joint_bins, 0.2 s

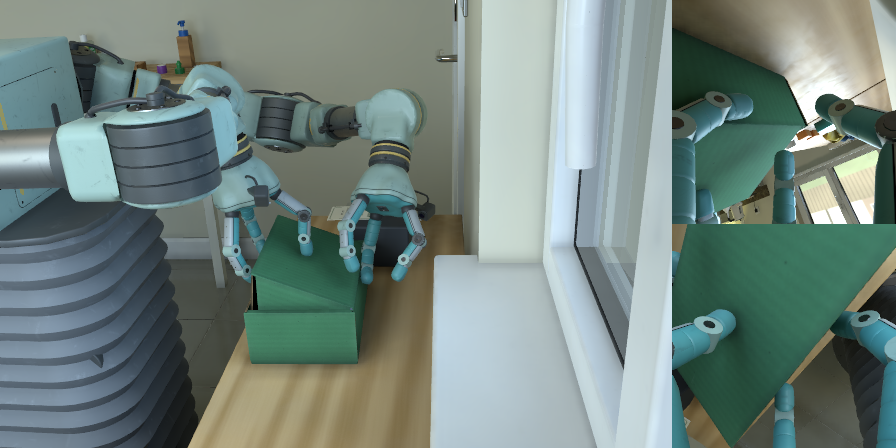R joints 94 14 -93 120 -138 110 69, 420 3 889, 26 1 -96, -96 -4 -26, 79, tips 0 -49 146, 40 24 147, -40 24 147. L joints 69 19 -60 72 -111 95 3, 565 -13 877, -12 -66 -74, 97 -23 4, 55, tips 0 36 147, 31 -18 147, -31 -17 146. Torso joints 289. Base. Camera 664 -863 1319, -16 90 -40, 99 14 -7

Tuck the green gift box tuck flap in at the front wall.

122 128 131 113 147 127 112 112 128 131 128 125 126 128 131 126 128 128 128 128 128 128 128 128 101 128 128 128 128 127 128 128 128 128 128 128 128 128
